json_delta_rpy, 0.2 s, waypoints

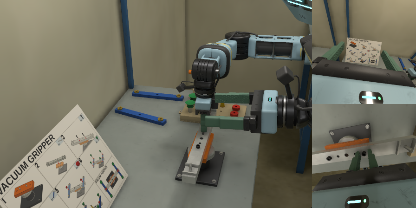R 501 -39 136, -1 1 -100, -10 -99 -1, 22. L 472 370 437, 98 -15 -8, -16 -98 -9, 110. Base. Camera 487 1050 825, 14 -86 -48, -99 -14 -5

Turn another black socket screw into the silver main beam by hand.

{"right": {"position": {"x": 0.1, "y": 0.1, "z": -0.2}, "rotation": {"roll": 0.0, "pitch": -0.5, "yaw": 27.5}}}
